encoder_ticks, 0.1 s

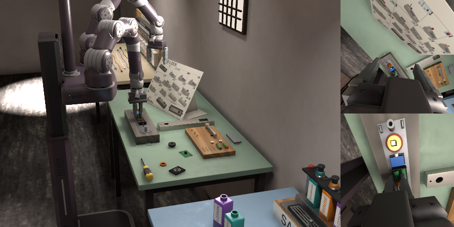R joints -52 45 37 89 0 9 -37, 278 93 78, 0 0 -100, 100 1 0, 19. L joints 15 26 6 107 0 41 32, 433 289 314, -1 -1 -100, 73 -68 0, 94. Torso joints 858. Base. Camera -87 -1997 938, 23 90 -38, 97 -25 0
1451,2556,2471,3055,2043,2154,1622,19,2220,2341,2121,3264,2053,2519,2409,94,858,0,0,2048

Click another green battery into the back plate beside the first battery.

1451,2550,2472,3060,2043,2154,1622,19,2220,2341,2121,3264,2053,2519,2409,94,858,0,0,2048
